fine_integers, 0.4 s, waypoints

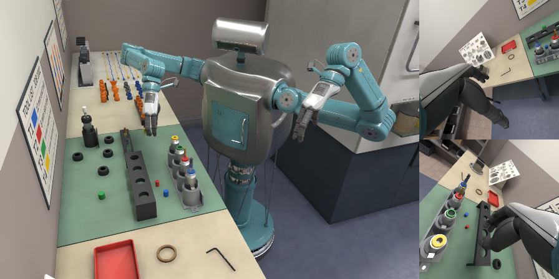R 498 -85 1042, 0 0 -100, 80 60 0, 25, tips 15 27 124, 24 67 125, 6 67 125. L 339 412 1180, 0 0 -100, -100 0 0, 96, tips 15 12 123, 21 -106 124, 4 -106 125. Base. Camera 1115 686 1604, -66 -54 -52, -65 76 4
49801,-8452,104228,14121,28042,27,2548,1503,2677,12414,2410,6712,12549,630,6737,12527,33906,41155,118046,22199,-22213,13,9600,1512,1196,12310,2121,-10565,12424,410,-10619,12530,0,0,0

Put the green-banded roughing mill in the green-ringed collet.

50720,-23619,97701,14362,27941,-22,2464,1515,2676,12417,2415,6689,12546,627,6743,12524,33881,41140,118076,22211,-22218,-10,9600,1512,1196,12310,2121,-10565,12424,410,-10619,12530,10,18,0
